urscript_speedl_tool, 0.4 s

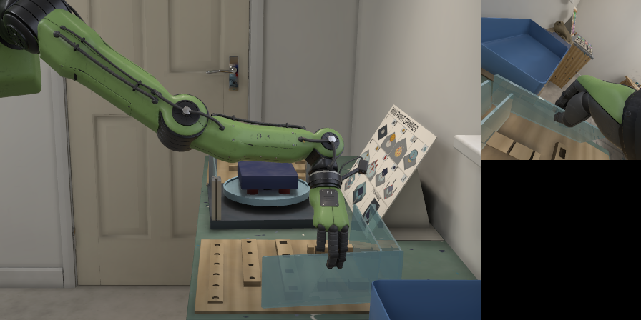R 185 522 1178, 0 100 -1, 1 -1 -100, 0, tips 15 38 124, 25 51 126, 7 53 125, -10 40 59. Base. Camera 627, 0 27 96, 100 -1 0

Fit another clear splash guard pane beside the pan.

speedl(in_tool([0.000, 0.000, -0.094, 0.00, 0.00, 0.00]), a=5)
rq_move(255)
set_thumb([0.000, 0.000, 0.000])
set_index([0.000, 0.000, 0.000])
set_middle([0.000, 0.000, 0.000])
set_ring([0.000, 0.003, -0.004])
set_base([0.000, 0.000, 0.000])
